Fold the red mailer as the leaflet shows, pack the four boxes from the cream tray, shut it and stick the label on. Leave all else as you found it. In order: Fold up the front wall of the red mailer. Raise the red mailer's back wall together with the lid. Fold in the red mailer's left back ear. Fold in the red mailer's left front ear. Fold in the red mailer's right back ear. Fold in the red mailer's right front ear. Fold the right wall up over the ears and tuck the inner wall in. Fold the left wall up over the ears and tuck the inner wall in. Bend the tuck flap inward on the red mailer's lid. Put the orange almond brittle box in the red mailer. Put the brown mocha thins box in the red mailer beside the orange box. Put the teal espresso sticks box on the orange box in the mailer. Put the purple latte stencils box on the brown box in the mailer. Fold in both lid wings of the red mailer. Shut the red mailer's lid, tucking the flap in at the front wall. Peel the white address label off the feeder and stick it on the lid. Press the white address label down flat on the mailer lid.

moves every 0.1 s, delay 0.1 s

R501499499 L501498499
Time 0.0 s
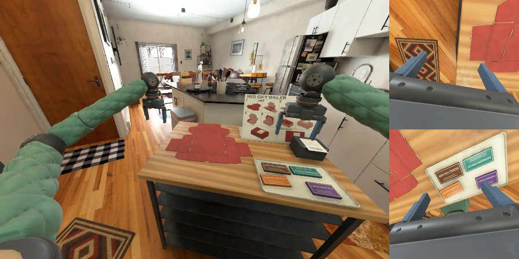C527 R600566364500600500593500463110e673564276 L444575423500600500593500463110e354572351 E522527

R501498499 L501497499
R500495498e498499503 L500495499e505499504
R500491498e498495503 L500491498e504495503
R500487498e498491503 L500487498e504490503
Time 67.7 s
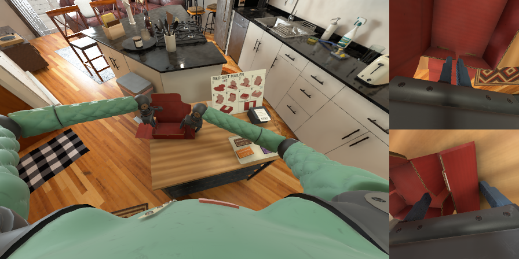C555 R488688383466594504594534498105e617642319 L429681387506600502497502400011e334587308 E497554

R495499500
hold
hold
hold
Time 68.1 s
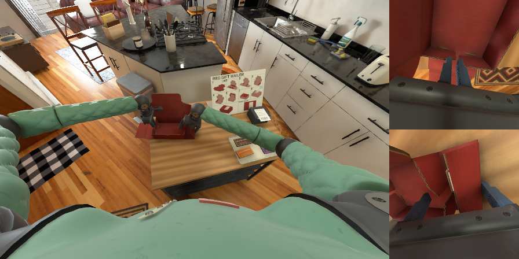C555 R487688383467594504594533497106e615642320 L429681387506600502497502400011e334587308 E497554

hold
R496494500501500506500
R496490499502500510500e509501492
R496486499504499513500
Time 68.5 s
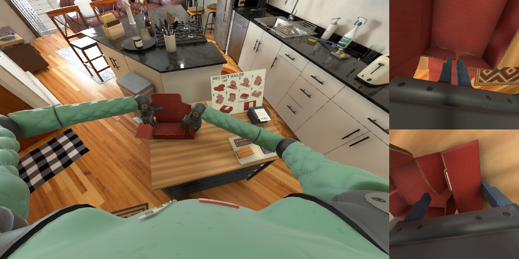C555 R487687383462592505593538497106e617642318 L429681387506600502497502400011e334587308 E497554

R495484498506499514500
R493483497507499514500
R491482496509498514497
R489484496510498512500
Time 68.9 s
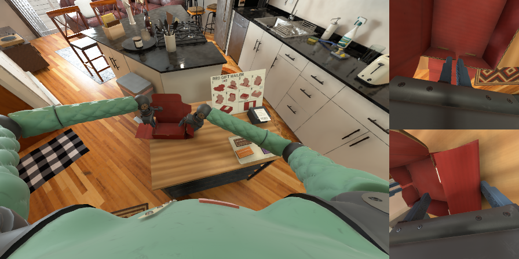C555 R486681382449585511586551502106e622643314 L429681387506600502497502400011e334587308 E497554

R489485497511498510493
R487491499511499505500
R486496501510500501493
R486499503509501497500
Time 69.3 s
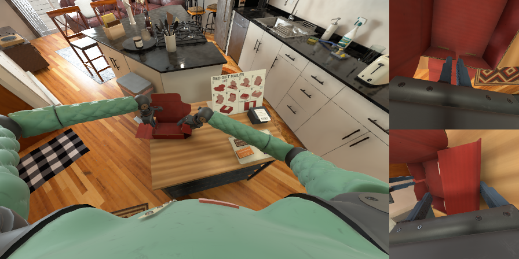C555 R482677382441578523581558512092e624645309 L429681387506600502498502400011e334587308 E497554

R487501504507502495500
R491501503505501496500
hold
hold
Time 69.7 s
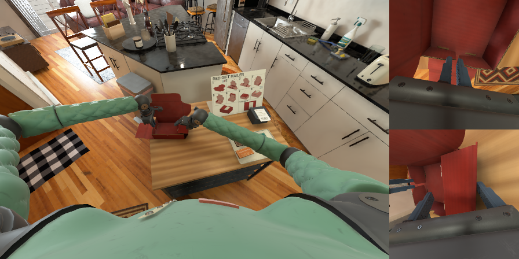C555 R478678383446579531584551515092e619648310 L429681387506600502498502400011e334587308 E497554

R499498500500500501500
hold
R499499500500500500479
R498501501503500497500
R497504503505501493471
